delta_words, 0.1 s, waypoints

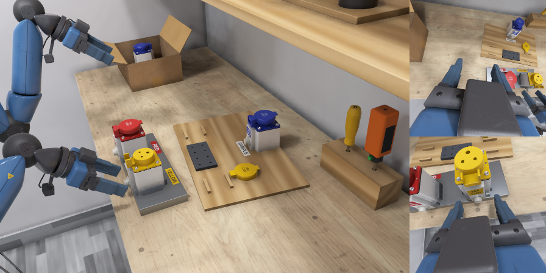R -251 555 700, 71 64 29, 37 0 -93, 74. L -305 353 1024, 74 65 20, 26 0 -96, 68. Base. Camera 614, -4 54 84, 100 7 0

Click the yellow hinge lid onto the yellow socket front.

R up 49 near 1 L near 1 tipaway 0 B501500500
